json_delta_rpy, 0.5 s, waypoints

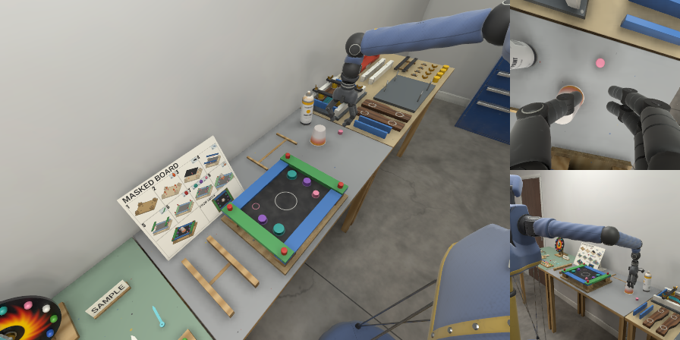R 612 -792 1008, 0 1 -100, -100 -4 0, 43, tips 0 -34 176, 15 32 178, -15 32 178. Base. Camera 375 257 1773, 41 -53 -74, -83 -55 -7

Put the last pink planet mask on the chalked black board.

{"arm": {"position": {"x": -7.4, "y": -54.0, "z": -45.3}, "rotation": {"roll": -0.5, "pitch": -0.1, "yaw": 0.0}, "thumb": {"thumb_x": 0.0, "thumb_y": -0.1, "thumb_z": 0.0}, "index": {"index_x": 0.0, "index_y": -0.3, "index_z": -0.1}, "middle": {"middle_x": 0.0, "middle_y": -0.1, "middle_z": 0.1}}, "base": {"forward": 0.4, "left": -0.5, "turn_left": 0.0}}
